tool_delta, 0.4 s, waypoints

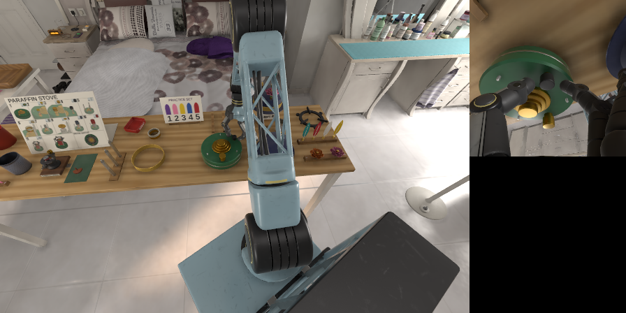R -1 777 746, -8 97 -25, 88 -4 -46, 40, tips 0 -33 175, 30 114 166, 0 30 177, -30 111 168. Base. Camera 871, 0 79 61, 100 0 0

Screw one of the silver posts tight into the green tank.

R484496462502503494499t500500501i500510491m500500501r500512490 B500500500
